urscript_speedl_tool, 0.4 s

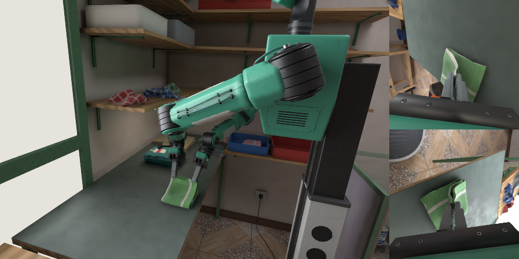R 27 501 892, -32 76 -56, -22 -63 -74, 5. L -72 499 920, -3 75 -66, 22 65 73, 5. Base. Camera 1387, 1 28 96, 100 -5 0

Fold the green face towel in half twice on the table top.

speedl(in_tool([0.001, -0.049, 0.011, -0.08, 0.00, 0.01]), a=5) # right
rq_move(243) # right
speedl(in_tool([0.002, 0.050, 0.009, 0.08, 0.00, -0.01]), a=5) # left
rq_move(245) # left
set_base([0.000, 0.000, 0.000])
